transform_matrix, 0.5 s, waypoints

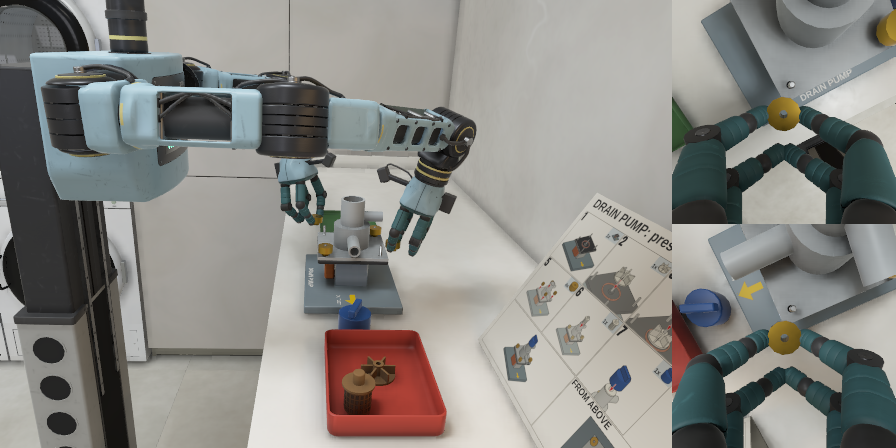R 540 -76 122, -24 11 -97, 39 92 0, 19, tips 19 -17 130, 19 18 131, -19 6 126, -19 -4 126. L 361 80 119, 22 -13 -97, -47 -88 0, 19, tips 19 17 129, 19 -18 130, -19 -4 125, -19 5 125. Base. Camera 377 -920 463, 4 94 -34, 100 -3 4
right matrix: -0.889 0.392 -0.238 0.540 0.377 0.920 0.106 -0.076 0.261 0.004 -0.965 0.122; gripper: 0.019; thumb: 0.019 -0.017 0.130; index: 0.019 0.018 0.131; middle: -0.019 0.006 0.126; ring: -0.019 -0.004 0.126
left matrix: 0.851 -0.474 0.225 0.361 -0.457 -0.880 -0.126 0.080 0.258 0.004 -0.966 0.119; gripper: 0.019; thumb: 0.019 0.017 0.129; index: 0.019 -0.018 0.130; middle: -0.019 -0.004 0.125; ring: -0.019 0.005 0.125
base: 0.000 0.000 0.000

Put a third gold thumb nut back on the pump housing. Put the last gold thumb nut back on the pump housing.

right matrix: -0.934 0.251 -0.253 0.541 0.242 0.968 0.069 -0.062 0.262 0.003 -0.965 0.132; gripper: 0.004; thumb: 0.019 0.003 0.120; index: 0.019 -0.018 0.109; middle: -0.019 -0.014 0.113; ring: -0.019 0.017 0.112
left matrix: 0.901 -0.363 0.237 0.360 -0.350 -0.932 -0.098 0.067 0.257 0.005 -0.967 0.130; gripper: 0.004; thumb: 0.019 -0.010 0.115; index: 0.019 0.025 0.099; middle: -0.019 0.022 0.105; ring: -0.019 -0.021 0.106
